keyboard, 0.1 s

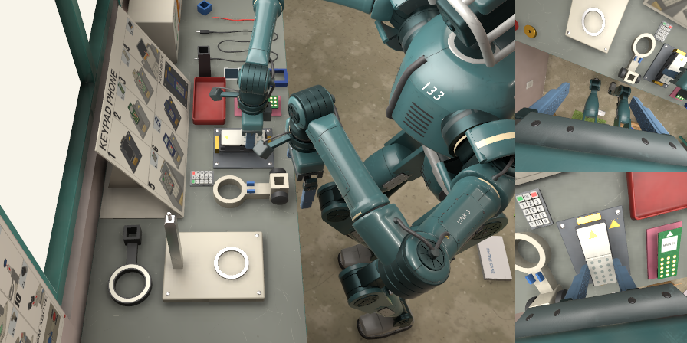R 20 1120 874, -2 100 5, -3 -5 100, 43. L 113 939 632, 0 100 0, -18 0 98, 110. Base. Camera 1177, 3 82 56, 100 -3 0

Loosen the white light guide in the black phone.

R> a1 f2 x5
